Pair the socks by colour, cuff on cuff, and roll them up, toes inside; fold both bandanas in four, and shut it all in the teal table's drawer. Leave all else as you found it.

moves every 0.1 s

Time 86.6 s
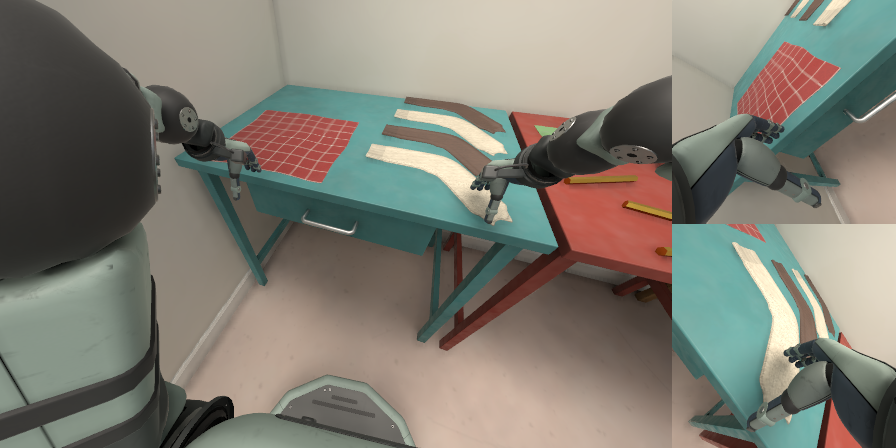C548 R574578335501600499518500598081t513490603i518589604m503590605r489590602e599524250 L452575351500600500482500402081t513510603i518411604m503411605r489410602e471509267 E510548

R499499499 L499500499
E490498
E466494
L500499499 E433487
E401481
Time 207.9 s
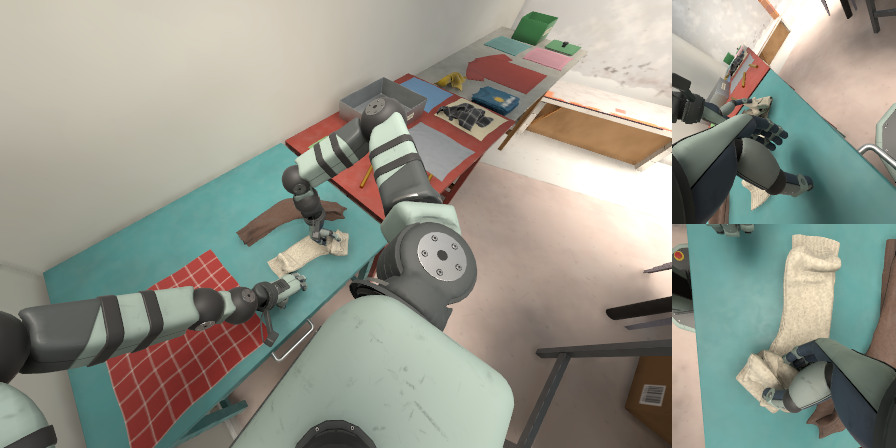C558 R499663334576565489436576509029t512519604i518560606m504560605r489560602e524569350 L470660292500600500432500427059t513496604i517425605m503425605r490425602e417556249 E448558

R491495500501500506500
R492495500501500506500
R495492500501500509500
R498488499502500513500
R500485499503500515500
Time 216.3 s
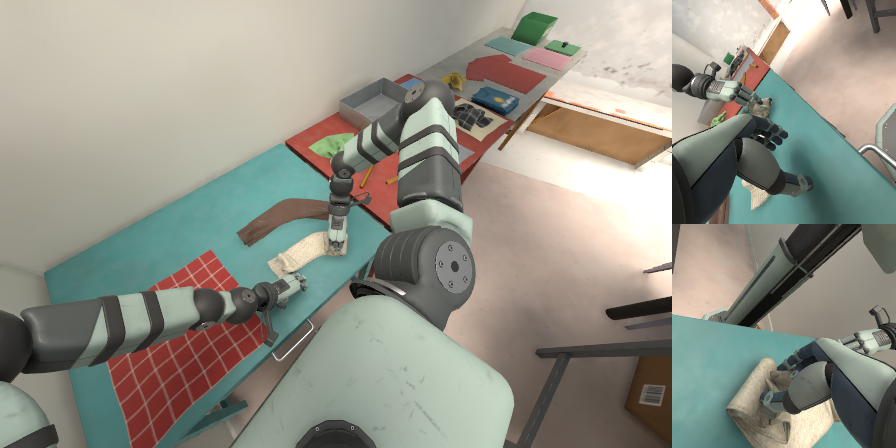C558 R504665332500600500486500401019t513515605i513557606m505537563r492534556e542560348 L470660292500600500432500427059t513496604i517425605m503425605r490425602e417556249 E448558

Rt500505500i500494500
Rt499505500i500493500
Rt499505500i500493500
Rt500506500i501493500
Rt500506500i501493499
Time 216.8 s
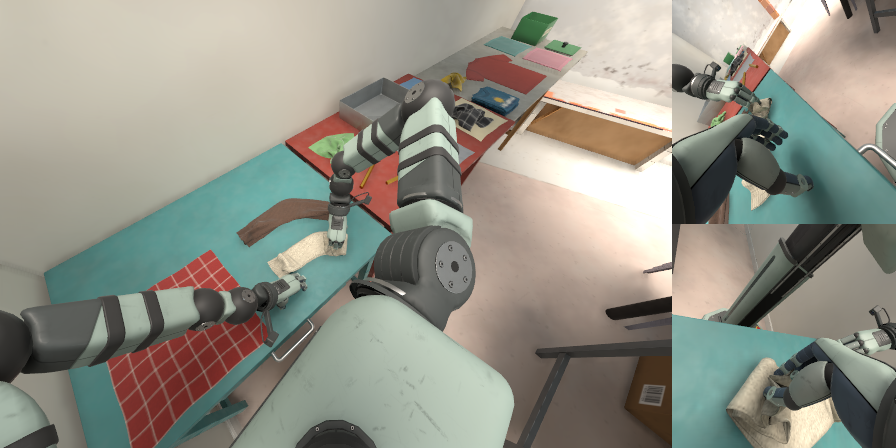C558 R504665332500600500486500401008t512522605i513547606m505537563r492534556e542560348 L470660292500600500432500427059t513496604i517425605m503425605r490425602e417556249 E448558

Rt500506500i501493499
Rt500506500i501493498
Rt500506500
Rt500506500
Rt500508499
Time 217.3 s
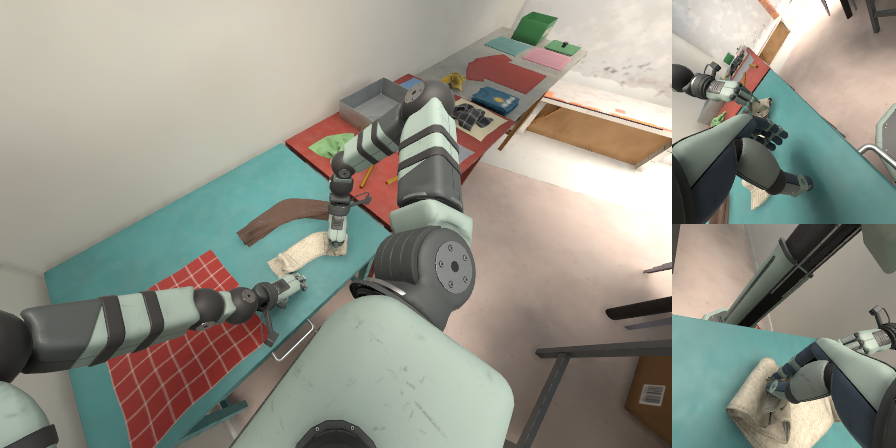C558 R504665332500600500486500401000t512528606i514542605m505537563r492534556e542560348 L470660292500600500432500427059t513496604i517425605m503425605r490425602e417556249 E448558

Rt500509499
Rt501507498i501496499r500500499
Rt501511496i501491496m500500498r500500498
Rt502515494i503486494m500500497r500500497
R500498498
R502494499m500500497r500500498
R505490499m500500497r500500498
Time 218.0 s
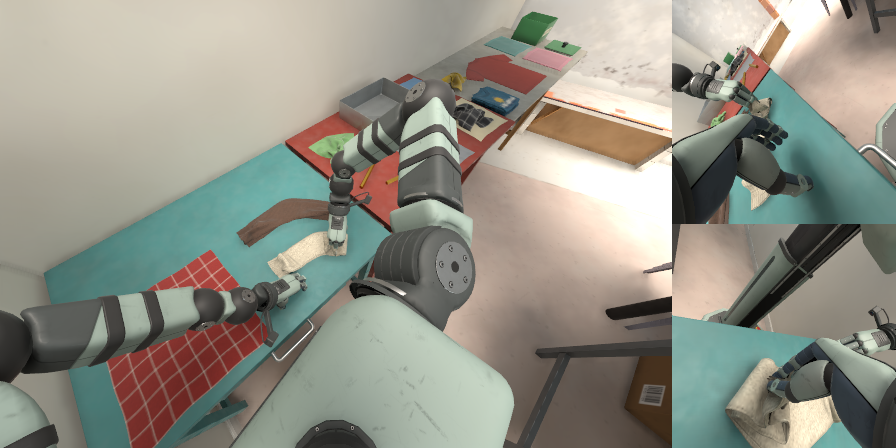C558 R504664332500600500486500401000t512530605i514542605m505537560r492534553e543559348 L470660292500600500432500427059t513496604i517425605m503425605r490425602e417556249 E448558

R506488499r500500498
R506488498m500500497r500500498
R506488498r500500498e505492497
R506489498m500500498r500500498e503489497
R509491498500500502500m500500498r500500498e500482495
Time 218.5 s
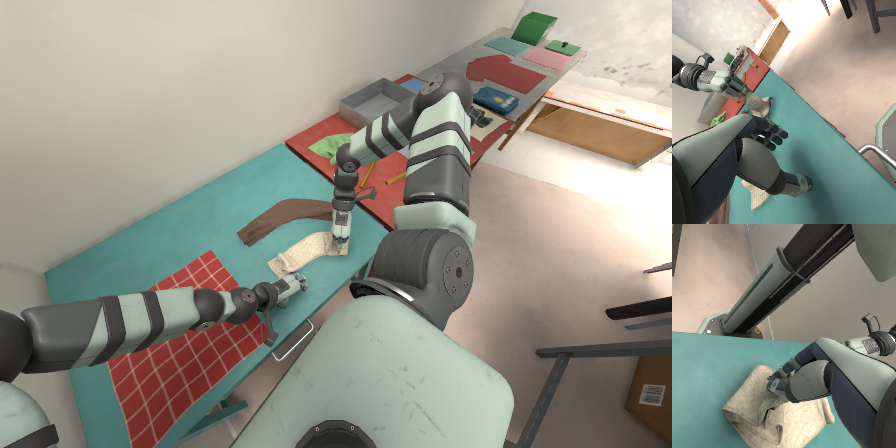C558 R507658332500600500486500401000t512530605i514542605m505537556r492534550e547555346 L470661292500600500432500427059t513496604i517425605m503425605r490425602e417556249 E448558

R514494498500500505500m500500498r500501498e496475493
R517495498501500506500m500500498e492471492
R517496498501500506500m500501498e486475494
R517496498501500506500r500501499e481478495
R516496498501500506500e478482496
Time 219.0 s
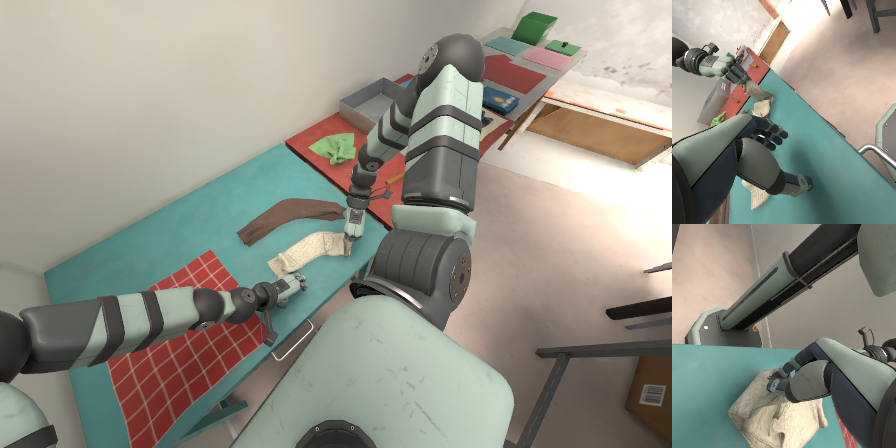C558 R515655332489599501485500401000t512530605i514542605m505538553r492535548e542541343 L470660292500600500432500427059t513496604i517425605m503425605r490425602e417556249 E448558

R510497498r500501499e484491498
hold
hold
hold
hold
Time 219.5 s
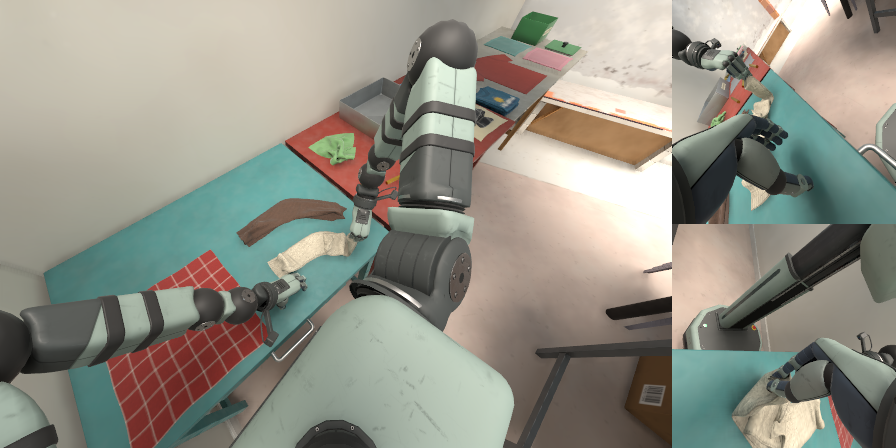C558 R518654331486599502485500401000t512530605i514542605m505538553r492536547e538539342 L470660292500600500432500427059t513496604i517425605m503425605r490425602e417556249 E448558

R506503499501499500500e490502502
R513508500e481505504
R515510500e479509506
R516509500e481511506
R516509500500499501500e484512506
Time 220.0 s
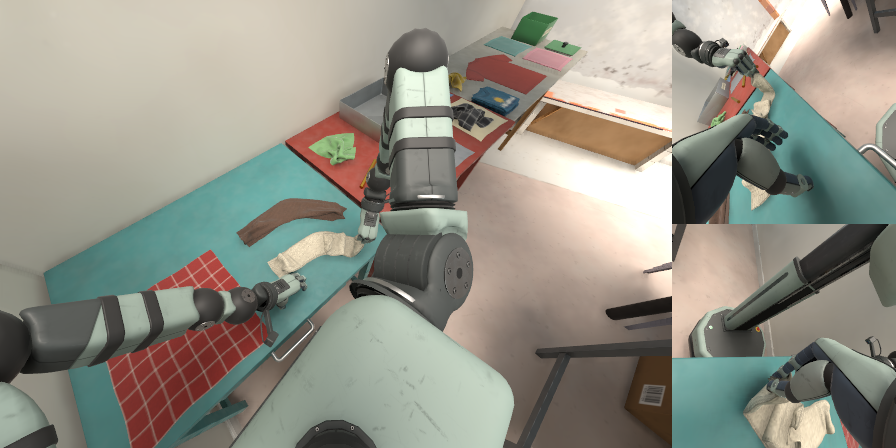C558 R525659332486599502486500401000t512530605i514542605m505538553r492536547e530541344 L470660292500600500432500427059t513496604i517425605m503425605r490425602e417556249 E448558

R516509500500499500500e486514506
R514509501500500497500e491513505
R512510501500500495500e495512504
R512510501499500494500
R512510500499500494500 L500499499
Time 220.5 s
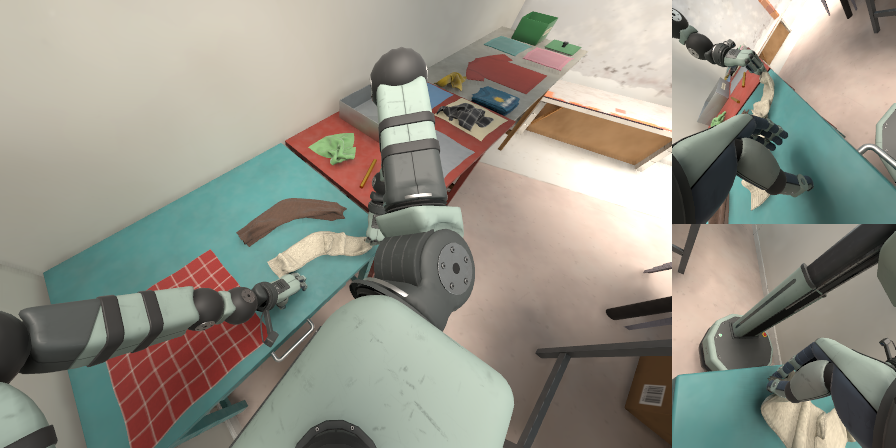C558 R531664333492600501486500401000t512530605i514542605m505538553r492536547e525548346 L470660292500600500432500427059t513496604i517425605m503425605r490425602e417556249 E448558

R512509501500500494500
R511509501500500495500
R508508500500500497500
R504506499
R502504500
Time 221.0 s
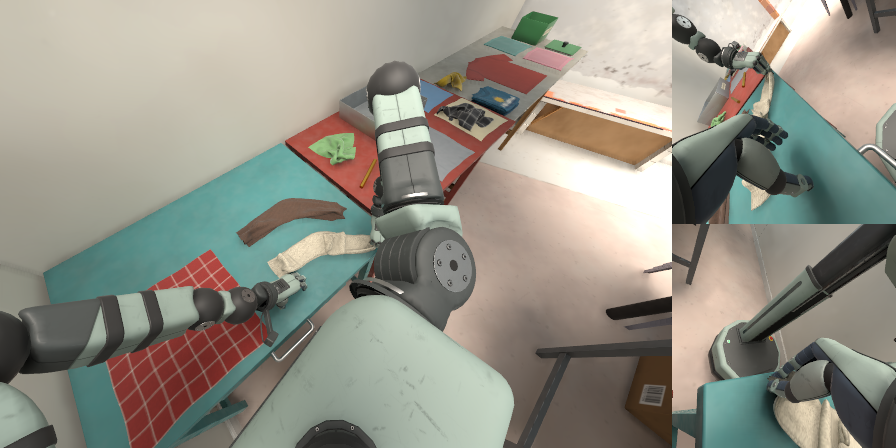C558 R536669334500600500486500401000t512530605i514542605m505538553r492536547e525553348 L470660292500600500432500427059t513496604i517425605m503425605r490425602e417556249 E448558

R502504500500500500500
hold
R501500499
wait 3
Rt501505498i501497499m500499502r500500502
Rt500487500i499518502m500498506r500498505
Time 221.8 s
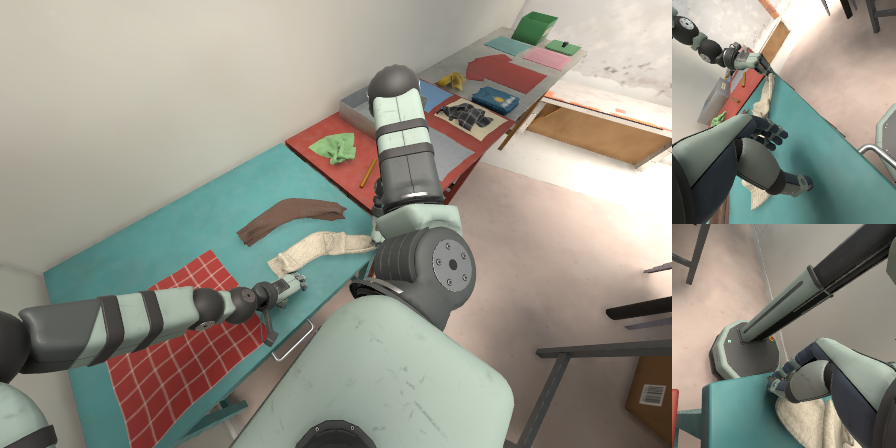C558 R537670334500600500486500401000t512529605i514543605m505537553r492536548e525554348 L470660292500600500432500427059t513496604i517425605m503425605r490425602e417556249 E448558

R501499498t500475500i498532501m500499506r500498506
R501499498500501500500t500473499i498534499m500499507r500499507
Rt500482499i499521498m500499503
Ri500508498m500500504
R501498499i500501500m500501502r500500501
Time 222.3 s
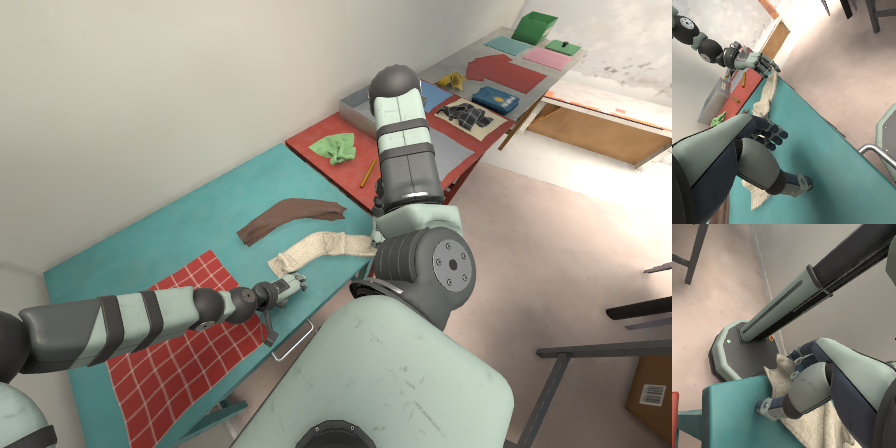C558 R537670334500600500486500401040t512503604i512576605m505536561r492534556e525554348 L470660292500600500432500427059t513496604i517425605m503425605r490425602e417556249 E448558

R503495498
R505491498
R506490498
R505489498500500499500
R498483497
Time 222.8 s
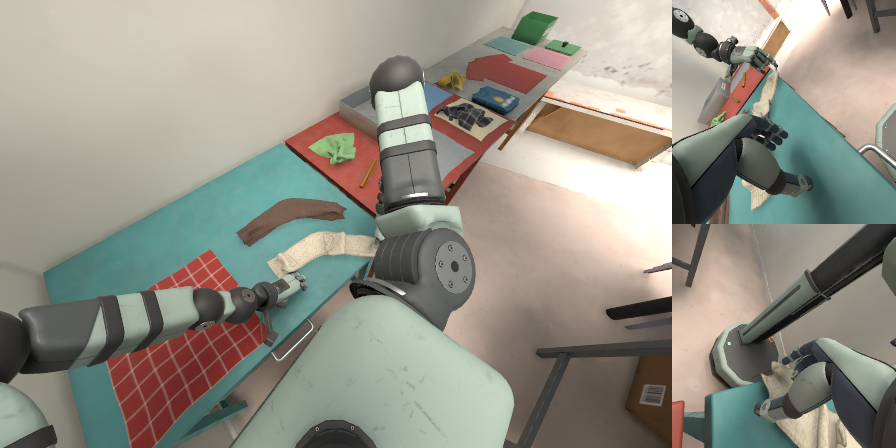C558 R539665333500600500486500401041t512503604i512576606m505537562r492534556e525551347 L470660292500600500432500427059t513496604i517425605m503425605r490425602e417556249 E448558

R490476497
R486473497
R485475497
R477484499
R468494501
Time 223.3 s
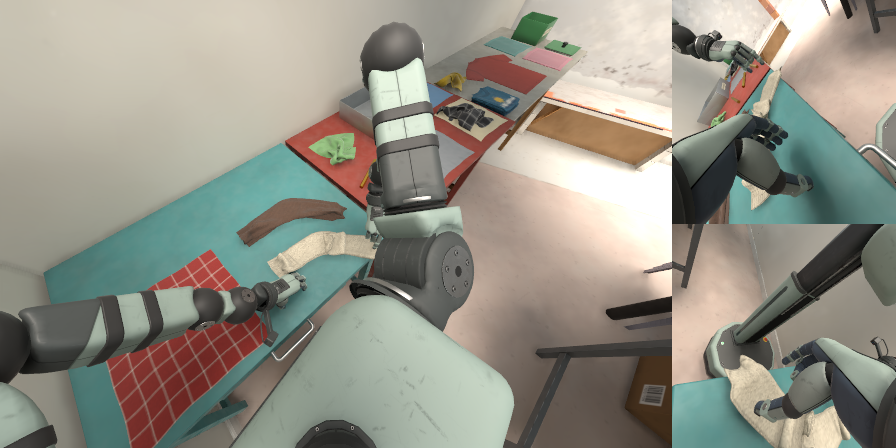C558 R529654333500600500485500401041t512503604i512576606m505537562r492534556e520539343 L470660292500600500432500427059t513496604i517425605m503425605r490425602e417556249 E448558

R463498501
R463498501
R463498500
R463498500
R464497500
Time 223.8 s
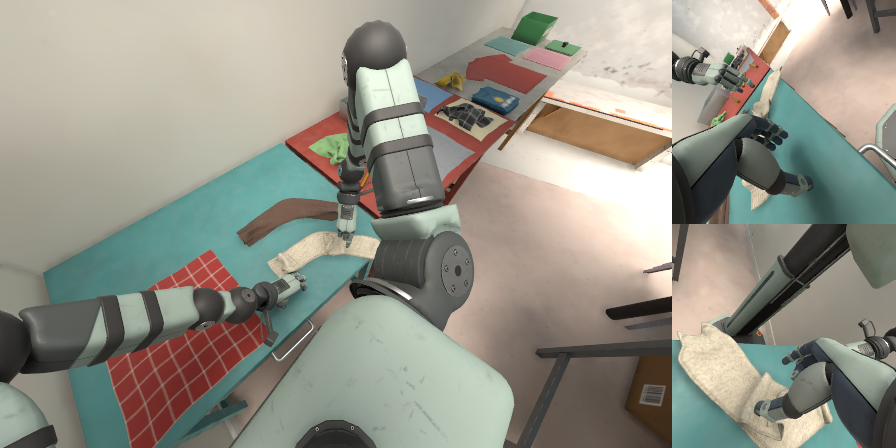C558 R509654334501600500486500401041t512503604i512576606m505537562r492534556e514538341 L470660292500600500432500427059t513496604i517425605m503425605r490425602e417556249 E448558

R466497501
R479498500
R493499499
hold
hold
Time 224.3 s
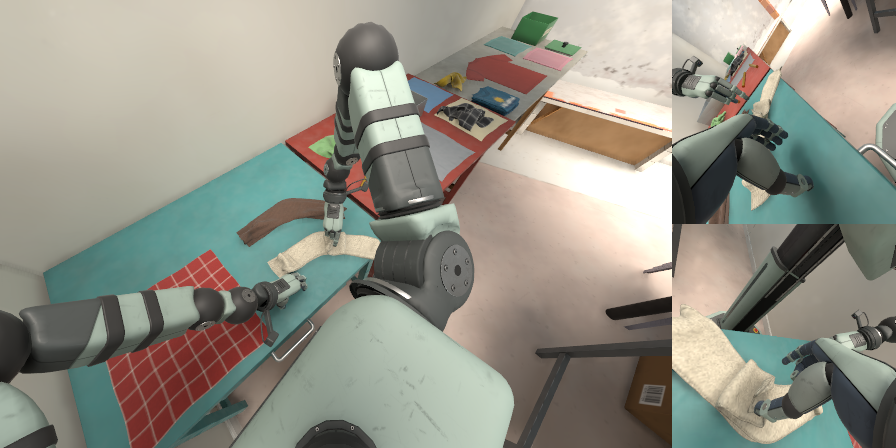C558 R501653335501600500485500401041t512503604i512576606m505537562r492534556e511539340 L470660292500600500432500427059t513496604i517425605m503425605r490425602e417556249 E448558

hold
R500500499500507500500t500503500i500499500e513502505
R500500500500514500500t500506500i500496500
R500499500500517501500t500509500i500492500
R500499499500517501500t500511500i500490500
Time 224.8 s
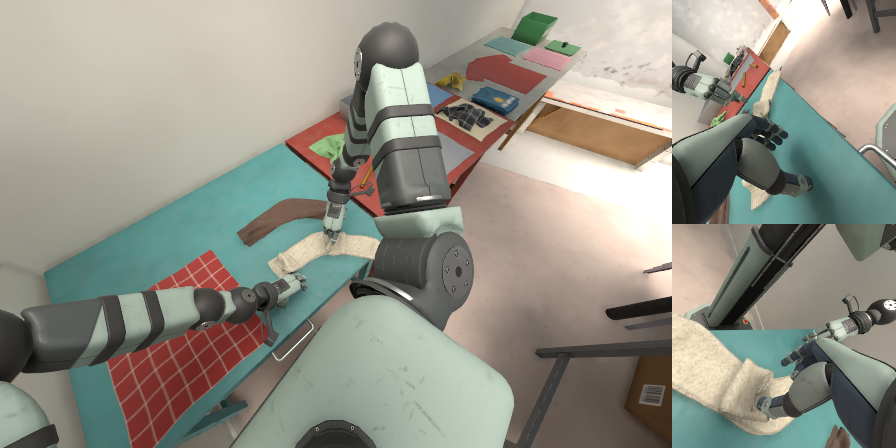C558 R501654335500600500466500406032t512509604i512570606m505537562r492534556e518539342 L470660292500600500432500427059t513496604i517425605m503425605r490425602e417556249 E448558

R500499499500517500500t500511500i500489500
R500500500500517500500t500510500i500489500
R499500500501517500500t500501500i500497500r500500499
R500500500501517500500t501506499i501492498m500500498r500500498
R500499499500517500500t500499500i500497500m500499500r500499500
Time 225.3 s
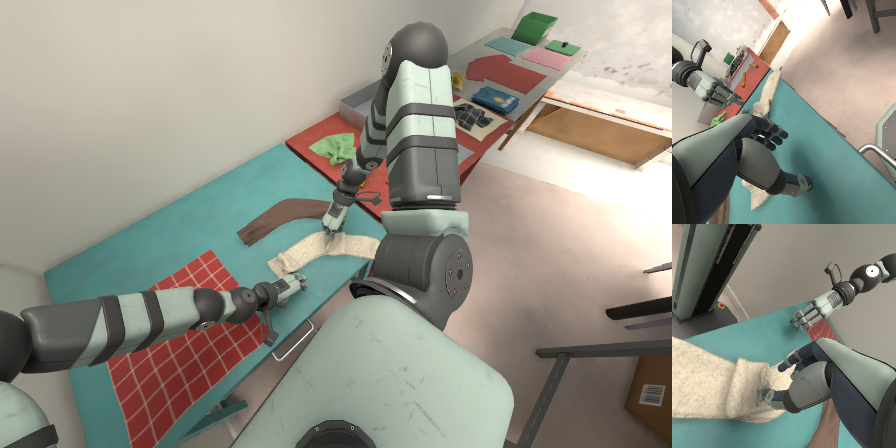C558 R501654336500600500437500422016t513519604i513558605m505537562r492534555e529539343 L470660292500600500432500427059t513496604i517425605m503425605r490425602e417556249 E448558

R500499499500517500500t500503500m500500501r500500501
R500499499500517500500i500498500m500500501r500500501
R500500500500517500500t500500501i499500500
R499500500500517500500t500501500i500501500
R499499500500517500500i500501500
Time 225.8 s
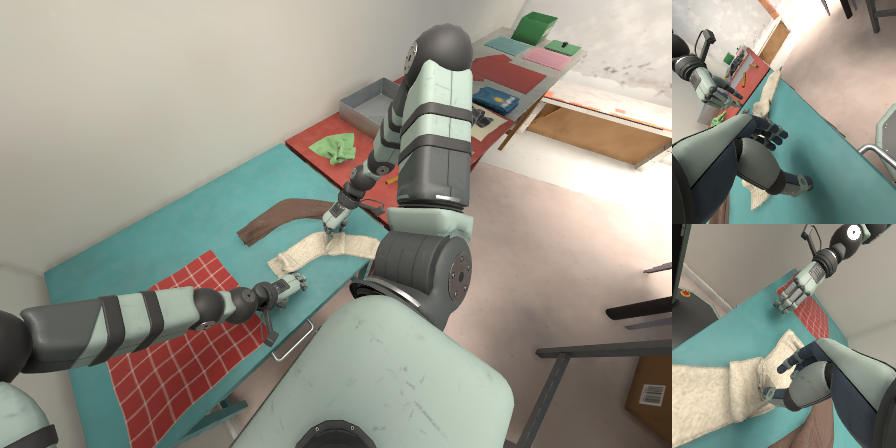C558 R500654336500600500417500444015t513520605i513557605m505536562r492534556e537540343 L470660292500600500432500427059t513496604i517425605m503425605r490425602e417556249 E448558

R499499499500517500500
R500500499501517500500
R500500499501517501500
R500499500500517501500
R500499500500517500500
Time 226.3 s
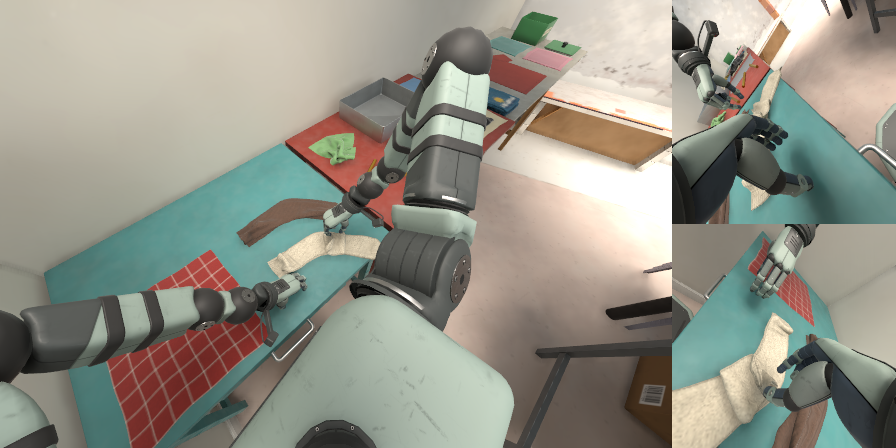C558 R500654336500600500403500477013t513521604i513557605m505536562r492534556e544540342 L470660292500600500432500427059t513496604i517425605m503425605r490425602e417556249 E448558

R499500499500517500500
R499500499500517500500
R500499499500516500500
R500499499501517500500
R499500500501517500500
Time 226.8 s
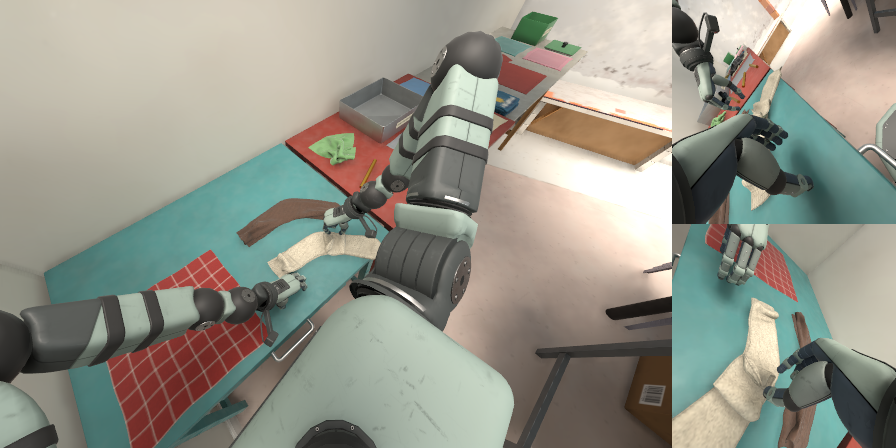C558 R500654337500600500400500509013t513521604i513557605m505536562r492534556e548541341 L470660292500600500432500427059t513496604i517425605m503425605r490425602e417556249 E448558

R499500500500517500500e508505500
R499499499500517500500
R500499499500517500500
R500500499500516501500
R500505499500509501500
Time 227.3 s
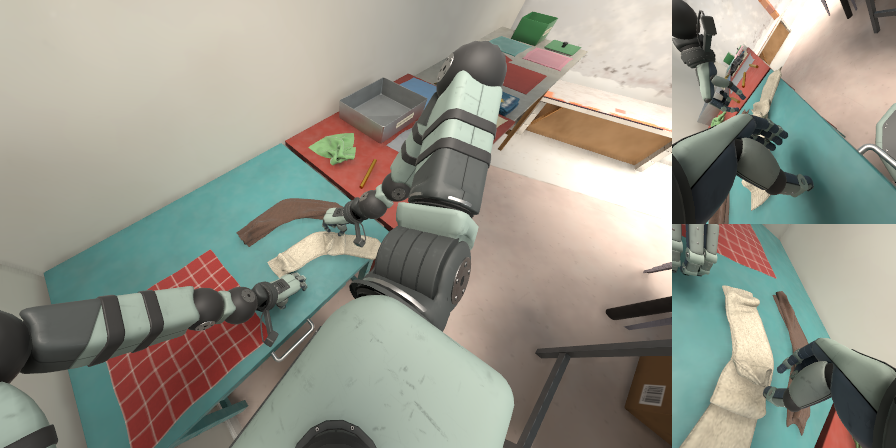C558 R499655337500600500408500539013t513521604i513557605m505536562r492534556e551544341 L470660292500600500432500427059t513496604i517425605m503425605r490425602e417556249 E448558

R500510499500503500500
R500512499
R500512499
R500512499
R499511498
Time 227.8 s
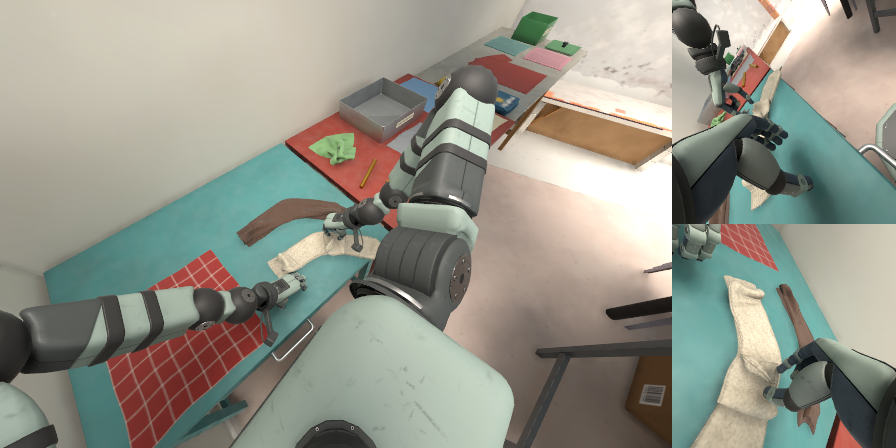C558 R499662337500600500408500539013t513521604i513557605m505536562r492534556e554552343 L470660292500600500432500427059t513496604i517425605m503425605r490425602e417556249 E448558

R500511498
R501511498
R500506499
hold
hold
hold
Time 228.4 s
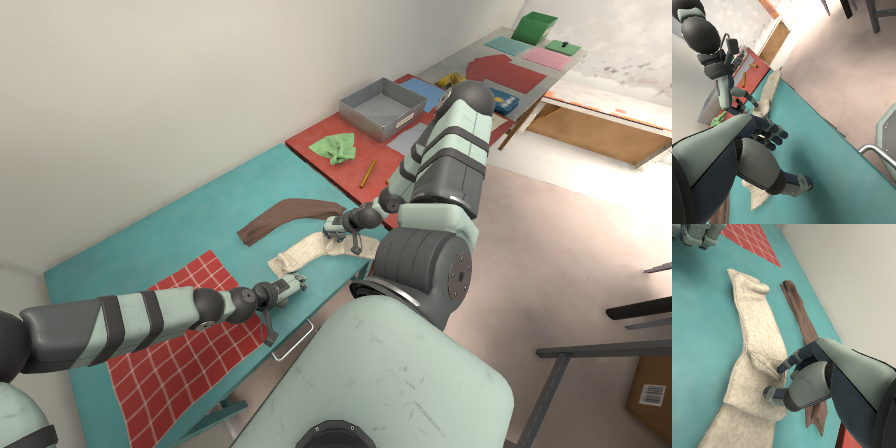C558 R499666337500600500408500539013t513521604i513557605m505536562r492534556e557558344 L470660292500600500432500427059t513496604i517425605m503425605r490425602e417556249 E448558

hold
hold
R501499498
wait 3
R499499498t500503500i500497500
R499500498501500500500t500505500i500496500
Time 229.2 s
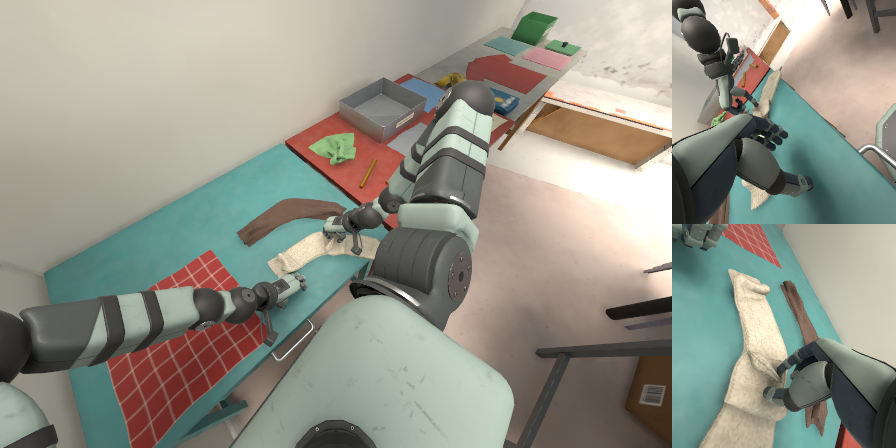C558 R499665337500600500408500539013t513521604i513557605m505536562r492534556e557558344 L470660292500600500432500427059t513496604i517425605m503425605r490425602e417556249 E448558

R499500498i500496500
R498500498t500504500i500496500
Rt500504500i500496500
Ri500496500
Rt499504500i500495500
